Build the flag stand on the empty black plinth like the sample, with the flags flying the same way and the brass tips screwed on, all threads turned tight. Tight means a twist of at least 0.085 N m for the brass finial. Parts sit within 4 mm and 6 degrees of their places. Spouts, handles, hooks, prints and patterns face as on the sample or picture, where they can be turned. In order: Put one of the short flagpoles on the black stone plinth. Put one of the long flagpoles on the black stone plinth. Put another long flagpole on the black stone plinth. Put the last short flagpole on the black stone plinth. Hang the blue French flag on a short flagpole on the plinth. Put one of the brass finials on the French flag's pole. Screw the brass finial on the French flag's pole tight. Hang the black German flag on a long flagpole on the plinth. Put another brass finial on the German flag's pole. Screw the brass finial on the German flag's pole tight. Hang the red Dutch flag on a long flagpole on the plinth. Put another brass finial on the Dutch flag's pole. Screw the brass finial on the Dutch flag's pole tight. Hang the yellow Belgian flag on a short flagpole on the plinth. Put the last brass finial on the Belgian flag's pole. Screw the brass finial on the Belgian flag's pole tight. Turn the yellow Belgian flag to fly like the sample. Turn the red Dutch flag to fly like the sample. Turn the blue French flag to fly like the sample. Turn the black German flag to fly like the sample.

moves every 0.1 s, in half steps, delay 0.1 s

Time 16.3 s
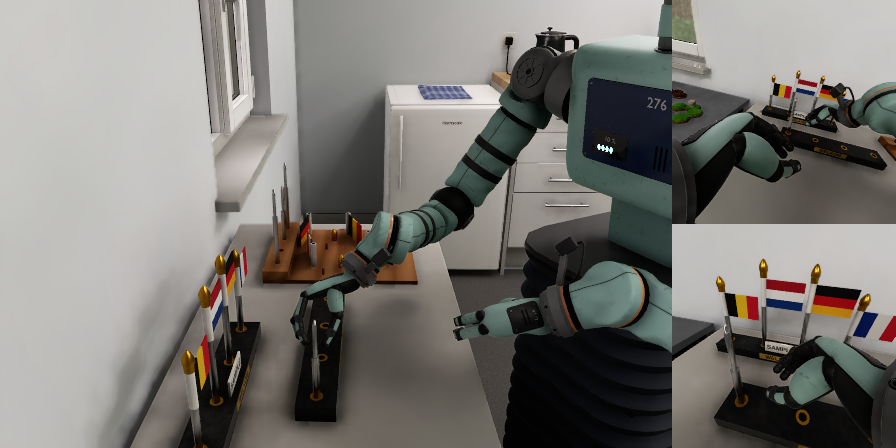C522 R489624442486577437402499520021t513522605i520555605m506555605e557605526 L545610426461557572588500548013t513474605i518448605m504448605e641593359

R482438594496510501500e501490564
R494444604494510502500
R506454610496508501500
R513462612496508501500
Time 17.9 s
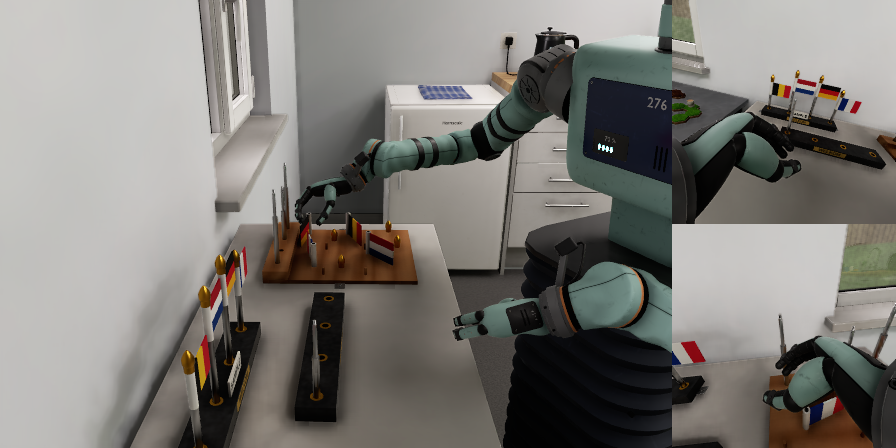C522 R483615536466565432411500546031t513517605i520562605m506562605e587585585 L545610426461557572588500547013t513474605i518448605m504448605e640592359

R442558546497508503500
R453544529498506501500
R472528516500506500500
R488512505
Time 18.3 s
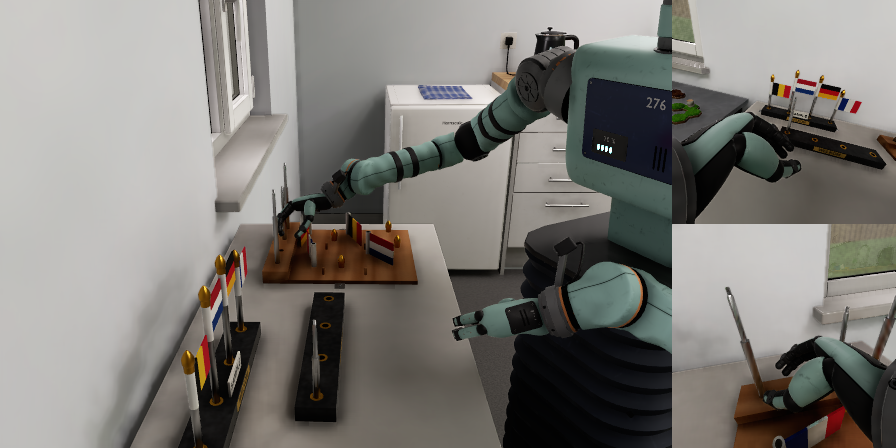C522 R471626546461563433413500550031t513517605i520562605m506562605e579584583 L545610426461557572588500547013t513474605i518448605m504448605e640592359

hold
hold
hold
hold
hold
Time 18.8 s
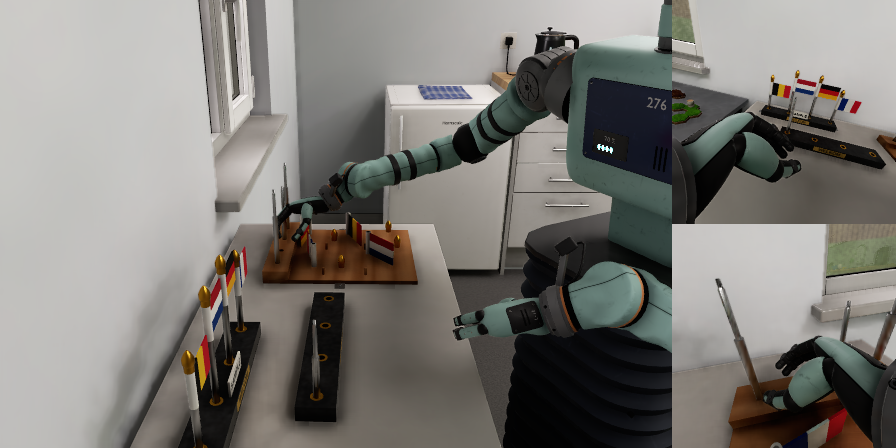C522 R470628546461563433414500551031t513517605i520562605m506562605e578586581 L545610426461557572588500547013t513474605i518448605m504448605e641592359

R503496497
R502496496 L503496497
hold
R503496497
hold
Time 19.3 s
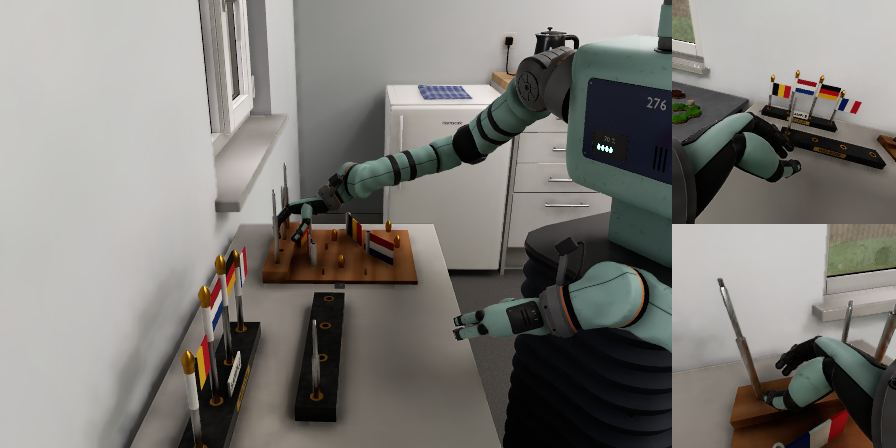C522 R470628546461563433414500551031t513517605i520562605m506562605e578586581 L545609426461557572588500547013t513474605i518448605m504448605e641592358

hold
R496506493
R490514482500500503500
R487514475
